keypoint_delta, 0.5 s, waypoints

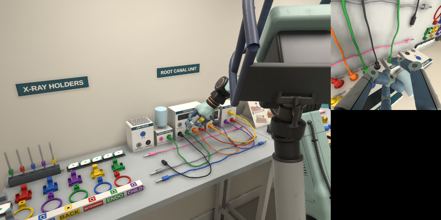R 110 451 930, -59 80 5, -80 -60 6, 31, tips 0 28 102, 19 10 147, -18 11 146. Base. Camera 553, -1 36 93, 100 2 0

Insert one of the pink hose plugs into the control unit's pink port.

R322548477507497445521503407t500500499i500500500m500500500 B500500500
